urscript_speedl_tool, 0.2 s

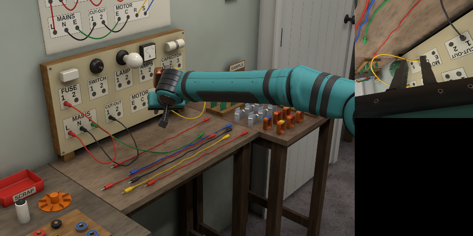R -70 567 1315, -20 64 74, -98 -10 -18, 25. Base. Camera 723, -1 41 91, 100 3 0

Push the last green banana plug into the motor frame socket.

speedl(in_tool([0.059, -0.226, 0.096, 0.65, -0.16, 0.34]), a=5)
rq_move(197)
set_base([0.000, 0.000, 0.00])
